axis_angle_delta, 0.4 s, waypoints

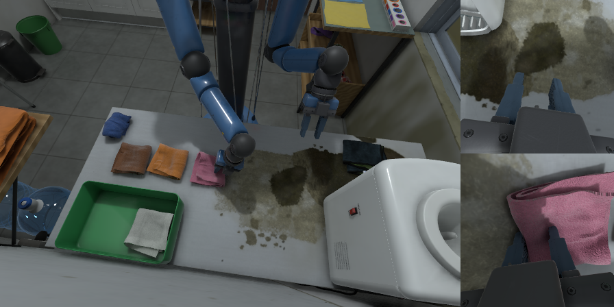R 491 38 770, 1 -30 -95, 4 -95 30, 32. L 390 321 951, 53 0 -85, 0 -100 0, 36. Base. Camera 806 102 1540, -45 -5 -89, -15 99 2

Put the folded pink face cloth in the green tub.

right position: 0.1 -0.1 -0.2; rotation: -0.71 -0.23 0.66 0.1; gripper: 2.9
left position: 0.0 -0.1 0.0; rotation: 0.85 0.34 0.40 0.3
base: 0.0 0.0 0.0
